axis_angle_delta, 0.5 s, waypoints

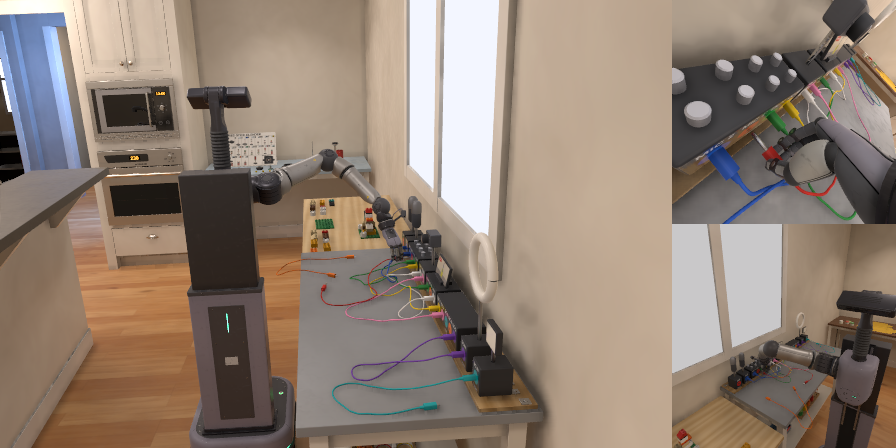R 5 -640 856, 20 -15 -97, -97 -16 -17, 8, tips 15 29 104, 19 50 106, 3 49 105, -10 43 102. Base. Camera -1903 -337 1582, 96 -4 -29, -5 -100 -4

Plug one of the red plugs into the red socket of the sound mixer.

position: 0.0 -0.5 0.0; rotation: -0.93 -0.30 -0.23 0.1; gripper: 0.0; thumb: 0.1 2.7 -1.3; index: -0.2 -1.9 -0.8; middle: 0.1 -0.8 -0.3; ring: 0.0 -0.2 -0.1
base: 0.0 0.0 0.0
